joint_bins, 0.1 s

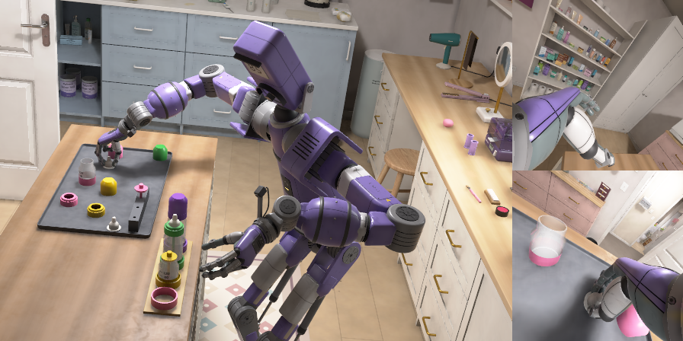R joints 133 97 -128 98 51 -45 60, 417 -574 23, 0 0 -100, 78 -62 0, 22, tips 16 27 125, 24 63 125, 7 65 126, -10 40 63. L joints -27 80 53 132 24 -52 143, 512 380 257, 81 -41 -42, -44 -90 0, 80, tips 15 1 124, 24 -94 125, 6 -94 125, -10 -41 66. Torso joints 438. Base. Camera 1128 1507 1155, -48 -75 -46, -86 49 10

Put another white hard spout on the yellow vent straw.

130 131 135 133 131 119 123 18 128 128 128 128 128 128 128 128 128 128 128 127 128 128 128 128 128 128 128 213 128 128 128 128 128 128 128 128 128 128 128 128 128 128 128 128
